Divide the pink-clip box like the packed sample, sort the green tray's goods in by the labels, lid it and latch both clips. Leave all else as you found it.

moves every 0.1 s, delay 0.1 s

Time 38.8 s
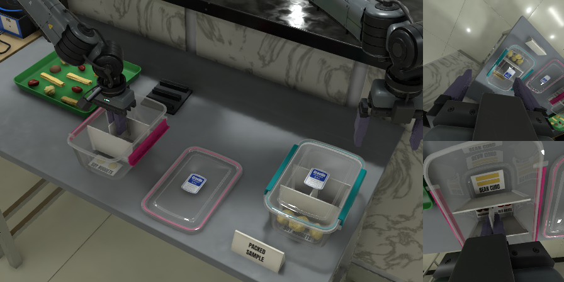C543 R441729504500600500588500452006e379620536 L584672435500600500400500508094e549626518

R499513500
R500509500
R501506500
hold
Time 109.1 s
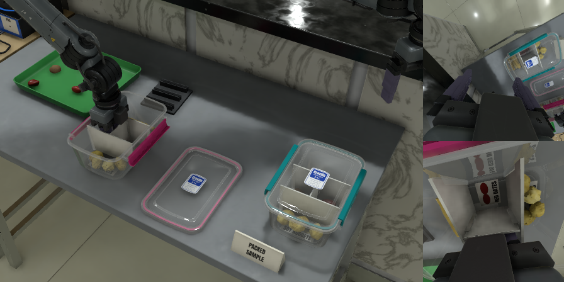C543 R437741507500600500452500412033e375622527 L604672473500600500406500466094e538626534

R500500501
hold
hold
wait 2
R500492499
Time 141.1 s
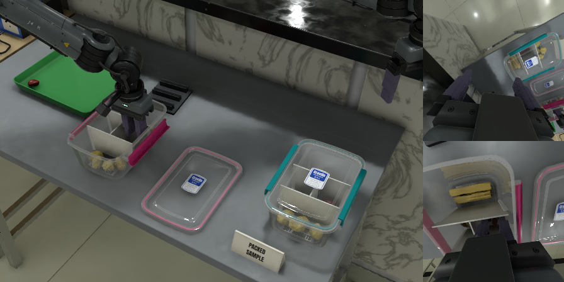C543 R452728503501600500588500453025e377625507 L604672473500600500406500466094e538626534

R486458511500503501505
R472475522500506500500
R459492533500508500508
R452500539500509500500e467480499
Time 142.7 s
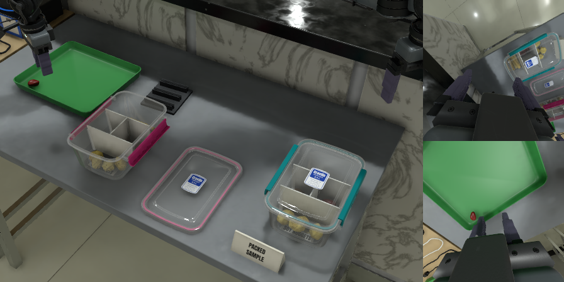C543 R380720560500600500555499416039e339599520 L604672473500600500406500466094e538626534

R464518530501507501500
R478519518501504500500
R491518507500502500500
R499512501
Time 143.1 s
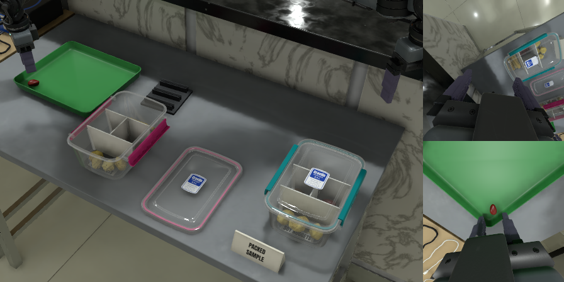C543 R367727570500600500547500412039e342599527 L604672473500600500406500466094e538626534

hold
hold
hold
R500507500500505500497
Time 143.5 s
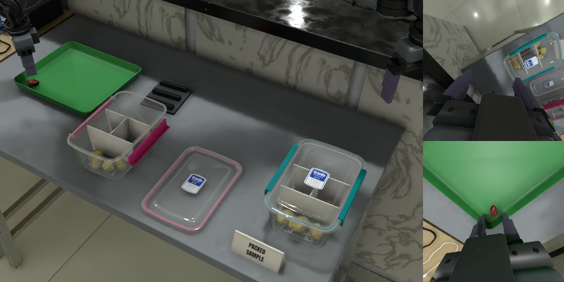C543 R367729571500600500546500411039e344601529 L604672473500600500406500466094e538626534

R500515500500509500500
R500521500501508500500
R500524500501506500500
R500521499500503500497
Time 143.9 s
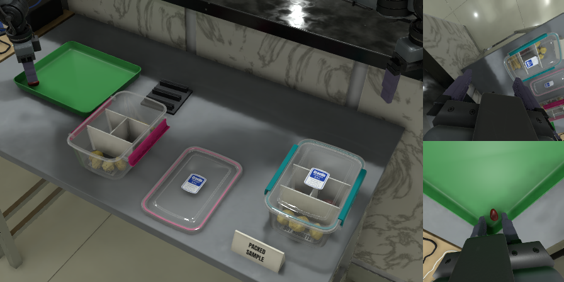C543 R367736570500600500537500407036e347603531 L604672473500600500406500466094e538626534

R500516500
R499509500500500500497
hold
R500500500500500500497
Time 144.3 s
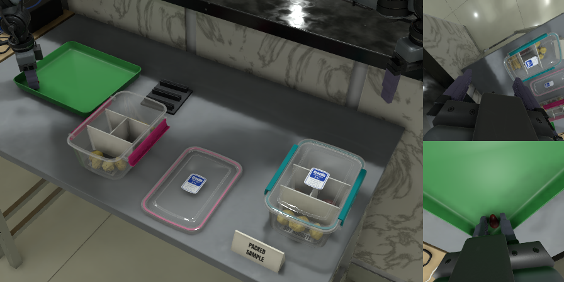C543 R367742571500600500535500406030e353608534 L604672473500600500406500466094e538626534

hold
R500500500500500500497
hold
R500500500500500500497
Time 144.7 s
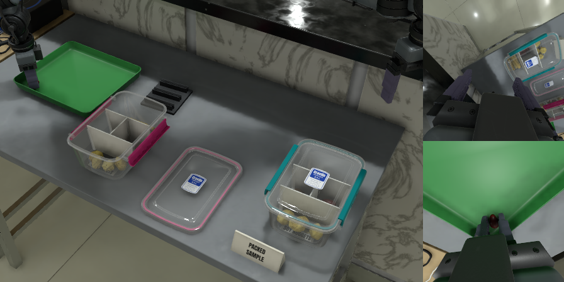C543 R367742570500600500535500406024e353608534 L604672473500600500406500466094e538626534

hold
R500500500500500500497
hold
R500500500500500500497
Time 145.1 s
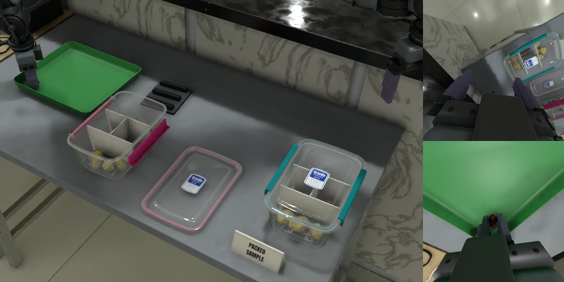C543 R367742570500600500535500406019e353608534 L604672473500600500406500466094e538626534

hold
hold
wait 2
R500491500
R500481500
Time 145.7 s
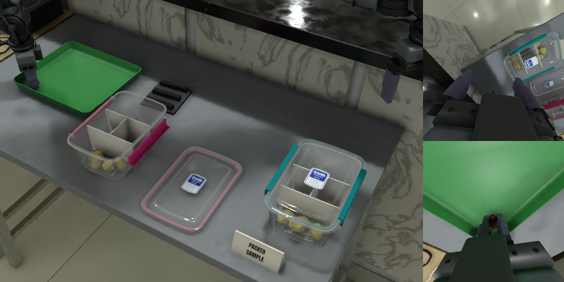C543 R367742570500600500535500406018e353608534 L604672473500600500406500466094e538626534

R500468499
R505458495500498500500e472478482
R516459485500495500500
R529468472500493500500
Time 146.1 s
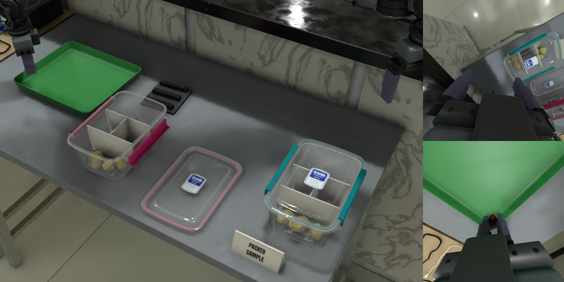C543 R369726569500600500537501407018e343600529 L604672473500600500406500466094e538626534

R539479464500491500500
R542487461500489500500
R543491460499489499500
R544492460499489499500
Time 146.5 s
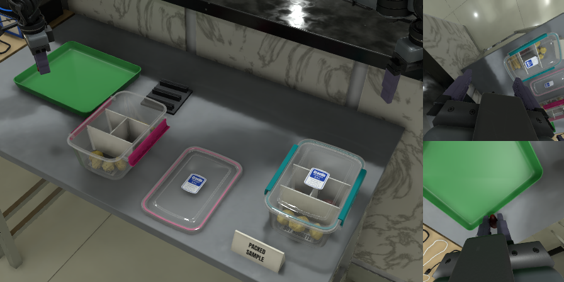C543 R385718554500600500550501413018e338597519 L604672473500600500406500466094e538626534

R543492460500489500500
R544493460500489500500
R544494460500489500500
R544495461500489500500
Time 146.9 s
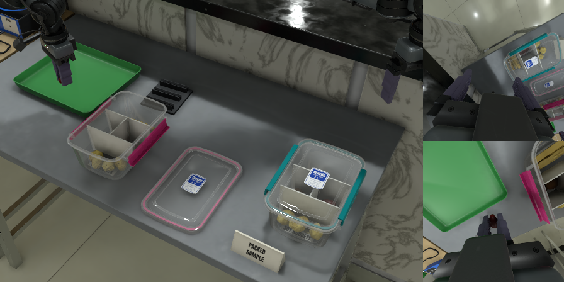C543 R405714536500600500564500423018e341601512 L604672473500600500406500466094e538626534

R543495460500489500500
R543496460500489499500
R543497460500489499500
R543498460500490500500
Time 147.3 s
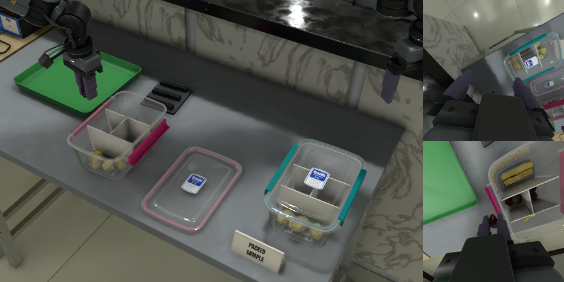C543 R424712519500600500576500435018e348608506 L604672473500600500406500466094e538626534

R543499460500490500500
R542500461500489500500
R535509467500490500500
R527521475500493500500
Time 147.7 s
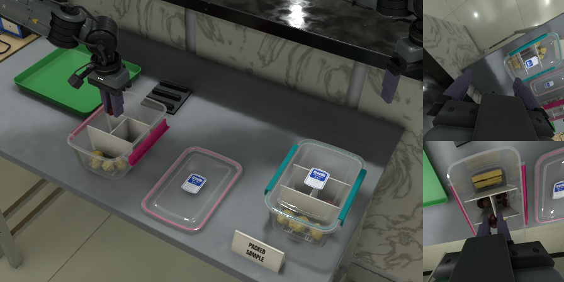C543 R443712501500600500586500448018e359617506 L604672473500600500406500466094e538626534

R515531487
R505536496500499500500
R499535501
R499532501500500500503
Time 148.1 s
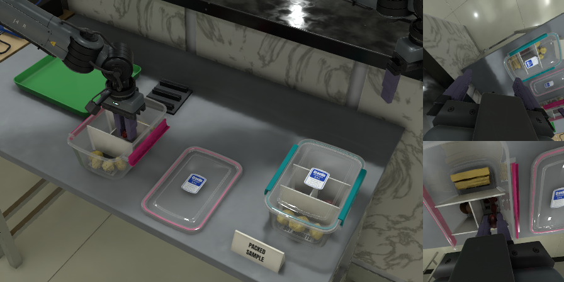C543 R448726497499600500588501452018e371623504 L604672473500600500406500466094e538626534

R500525500
R500516500500500499507
R500508500
R499502500500500500500
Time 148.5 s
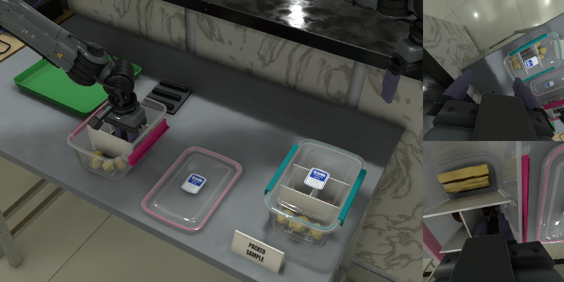C543 R448736497500600500588500452025e377625502 L604672473500600500406500466094e538626534

R500500500
hold
hold
hold
R500491500
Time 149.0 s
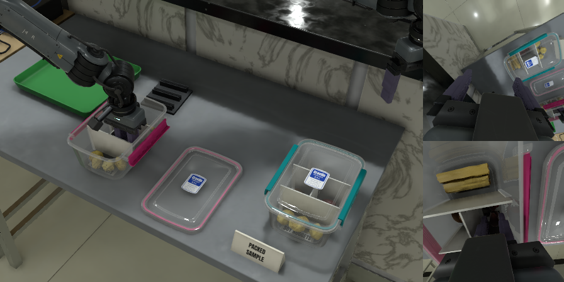C543 R448736497500600500588500452025e377625502 L604672473500600500406500466094e538626534

R500481500e489497505
R500469500
R500458500
R500453499
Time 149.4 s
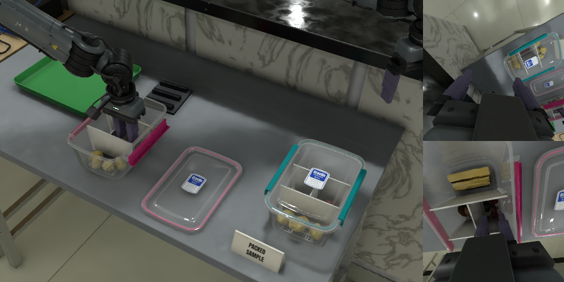C543 R448726497500600500588500452025e373624504 L604672473500600500406500466094e538626534

R500454500
R500464500
R500477500
R500489500
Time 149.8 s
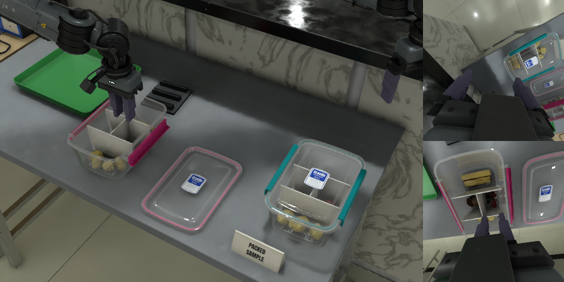C543 R448708497500600500588500452025e365620508 L604672473500600500406500466094e538626534

hold
R500500500
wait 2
B500501496
B501502489
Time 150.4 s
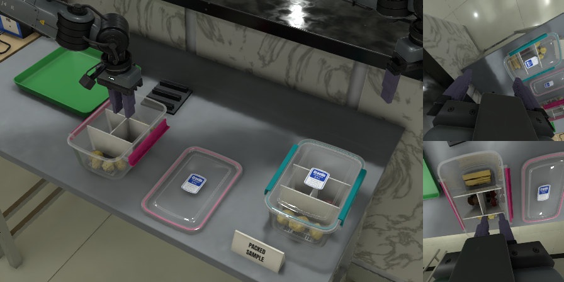C543 R448706497500600500588500452025e365620509 L604672473500600500406500466094e538626534

B503504480
B505506473
B505507465
B506508458
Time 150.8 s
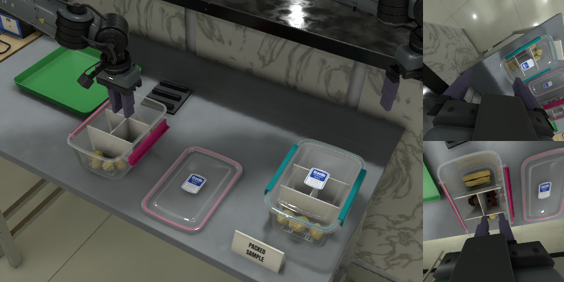C543 R448706497500600500585500448025e365620514 L602672465500600500404500471094e539626529

B507509451
B508510446
B509512440
B510513434
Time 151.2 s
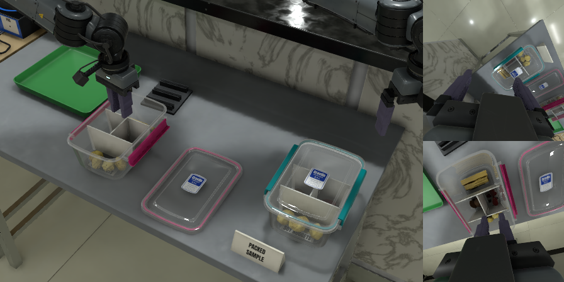C543 R446706497500600500577500436025e367620526 L595672443500600500401500485094e542626516

B511513430
B512514426
B512515423
B512515421
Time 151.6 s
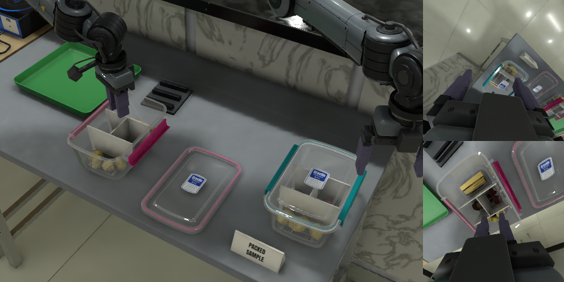C543 R445706498500600500561500421025e374620543 L578672413500600500400500507094e542626496

B513515419
B513515418
B513515418
B512515419
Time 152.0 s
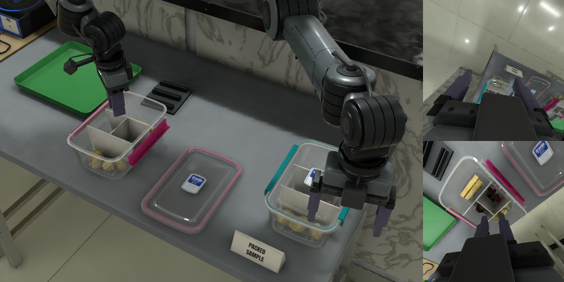C543 R443706499500600500540500408025e386620560 L552672384500600500405500531094e537626473

B512515421
B512515423
B512514426
B511513429
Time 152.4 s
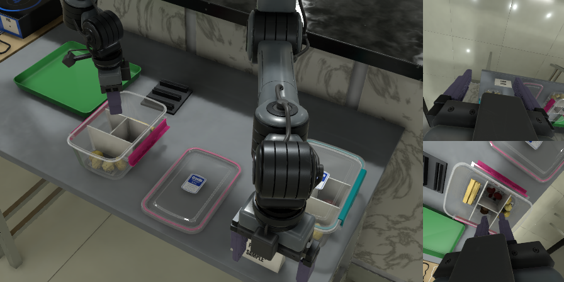C543 R442706501500600500516500401025e401620574 L519672363500600500415500553094e527626453

B510512434
B509511440
B508511445
B507510451
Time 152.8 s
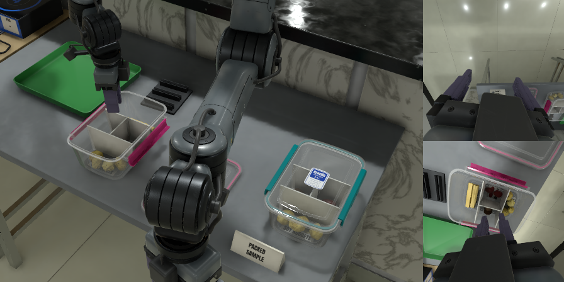C543 R441706502500600500496500400025e416620583 L489672352500600500428500569094e515626438

B506508458
B505506465
B504505473
B503504481
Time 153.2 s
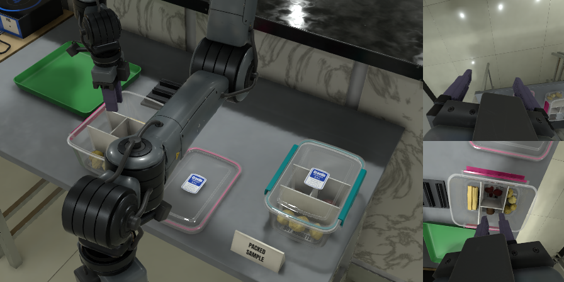C543 R441706504500600500482500402025e427620587 L468672348500600500438500578094e505626430

B502503488
hold
hold
R501500500500500500497 L500500501500500500487
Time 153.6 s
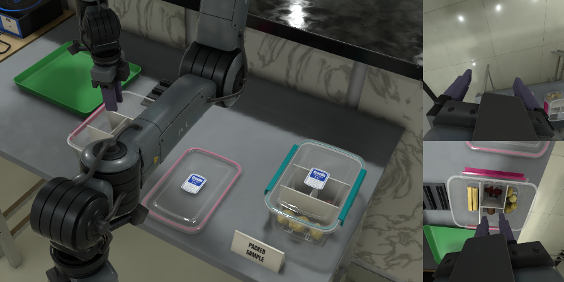C543 R441706504500600500478500402025e430620587 L462672347500600500441500581094e502626428

R508500500500501500500 L501501508
R517501500500502500500 L502503517500500500460
R532501500500504500500 L504506531500502500460
R544501499500505500486 L505509542500504500460
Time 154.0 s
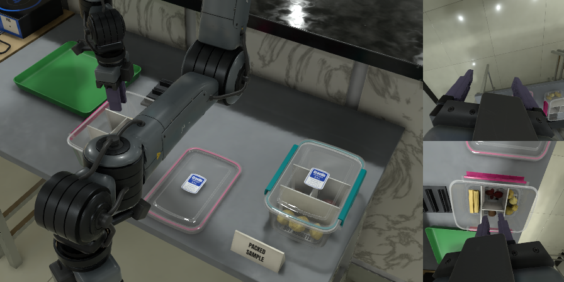C543 R445707504500600500477500403022e429620587 L462673351500600500441500581081e503627431

R553502499500506500500 L507513549500506500460
R556503499500507500492 L507516552500509500460
R557504499500507500500 L507518552500513500473
R558505499500507499500 L507521552501516500483
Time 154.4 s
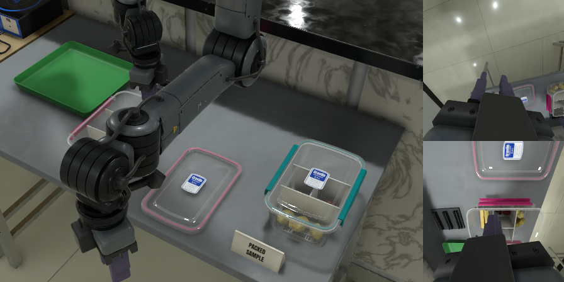C543 R466708503500600500468500405000e424623578 L465678371500600500449500586024e512630448

R558506499500507499500 L507523551501518500500
R557507499500506500500 L506524550500519500495
R554510499500506500500 L506525549500521500500
R550514499500506499500 L506526549500523500500
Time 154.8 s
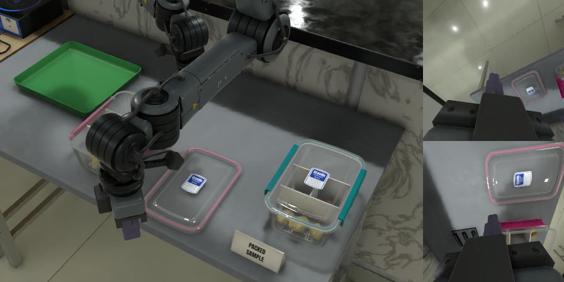C543 R491710503500600500458500409000e431628564 L467688394500600500474500596000e524628464

R535522500500504499500 L506527548500524500500
R518529500500502500500 L506528548501524500500
R506527500500501500500 L504528548501524501500
R502519500 L505528548500524501500
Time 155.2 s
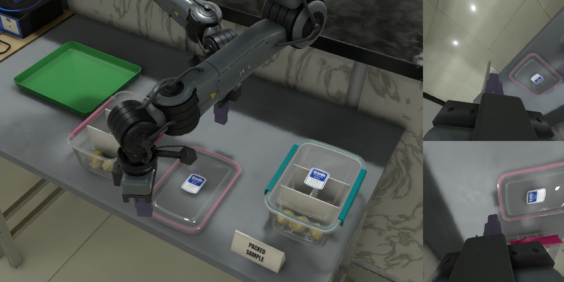C543 R507720503500600500452500412000e444629556 L470700416501600500509500600000e540623468

R500510500 L506529545500523500500
L505531539501520500500
L502533525501513500500
L502534512500506500500
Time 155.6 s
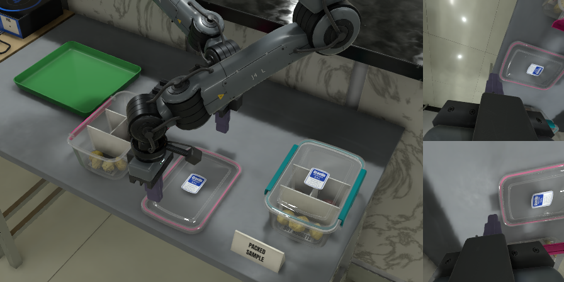C543 R508725503500600500452500412000e447629556 L472713435500600500543500591000e551620457

L501527504500502501500
L500519501
L499510500500500500500
hold
